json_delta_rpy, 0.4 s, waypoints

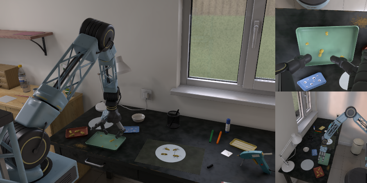R 703 105 50, -1 8 -100, -1 100 8, 56, tips 0 -41 165, 30 124 157, 0 38 166, -30 124 157. Camera -378 -690 865, 81 45 -37, 48 -88 -3

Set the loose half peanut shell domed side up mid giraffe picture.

{"arm": {"position": {"x": -0.2, "y": 0.8, "z": -17.8}, "rotation": {"roll": -0.3, "pitch": -0.2, "yaw": -13.3}, "grip": 0.20, "thumb": {"thumb_x": 0.0, "thumb_y": 11.7, "thumb_z": -6.4}, "index": {"index_x": 0.0, "index_y": 0.1, "index_z": -0.1}, "middle": {"middle_x": 0.0, "middle_y": -14.7, "middle_z": -5.8}, "ring": {"ring_x": 0.0, "ring_y": -0.2, "ring_z": 0.5}}}
